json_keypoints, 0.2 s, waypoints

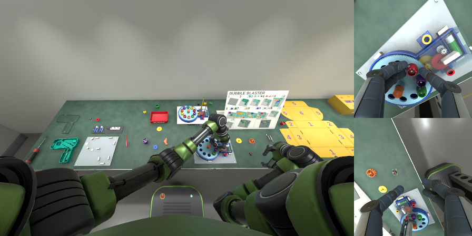R 296 -483 914, 0 0 -100, -94 34 0, 37, tips 0 -28 145, 12 27 146, -12 27 146. L 428 -268 802, 2 2 -100, -70 -71 -3, 25, tips 0 21 146, 12 -20 147, -12 -21 147. Base. Head 0 54. Camera 105 -3 1565, 58 0 -81, 0 -100 0
{"right": {"points": [295.9, -482.5, 1033.6, 323.4, -492.2, 913.7, 269.5, -472.8, 913.5], "thumb": [0.0, -27.7, 145.5], "index": [11.5, 26.5, 146.4], "middle": [-11.5, 26.7, 146.4]}, "left": {"points": [425.0, -271.3, 921.6, 411.9, -284.3, 801.0, 443.2, -252.5, 802.4], "thumb": [0.0, 21.2, 145.5], "index": [11.5, -19.7, 146.7], "middle": [-11.5, -21.4, 147.0]}, "base": [0.0, 0.0, 0.000], "head": [0.000, 0.950]}

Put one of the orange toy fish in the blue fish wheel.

{"right": {"points": [295.9, -482.6, 1033.5, 323.5, -492.3, 913.7, 269.6, -473.0, 913.4], "thumb": [0.0, -27.9, 145.4], "index": [11.5, 26.7, 146.3], "middle": [-11.5, 26.9, 146.3]}, "left": {"points": [424.9, -271.2, 924.2, 411.4, -284.8, 803.5, 443.6, -251.9, 805.0], "thumb": [0.0, 21.5, 145.5], "index": [11.5, -21.1, 146.6], "middle": [-11.5, -21.4, 146.9]}, "base": [0.1, 0.1, 0.000]}
